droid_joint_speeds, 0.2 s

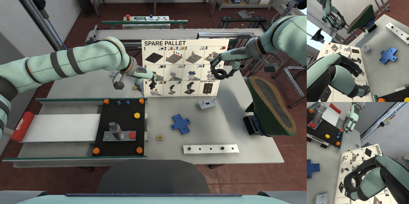R joints 43 72 -30 108 117 -78 0, 459 -252 281, 0 0 -100, 50 87 0, 38, tips 13 13 104, 18 63 105, 3 64 105. L joints 66 47 -62 110 94 -66 21, 430 28 228, 0 1 -100, -33 95 1, 32, tips 13 -16 104, 17 -61 105, 3 -61 105. Torso joints 318. Base. Head 0 54. Camera 94 -1 654, 54 0 -84, 0 -100 0

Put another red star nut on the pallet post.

[0.00, 0.00, 0.00, 0.00, 0.00, 0.00, 0.00, 0.71, 0.000, 0.000, 0.000, 0.000, 0.000, 0.000, 0.000, 0.000, 0.000, -0.39, -0.41, -0.18, -0.38, -0.36, 0.31, -0.67, 0.70, 0.000, -0.011, 0.000, 0.000, 0.015, 0.000, 0.000, 0.014, 0.000, 0.000, 0.000, 0.000, 0.00, 0.00, 0.00]
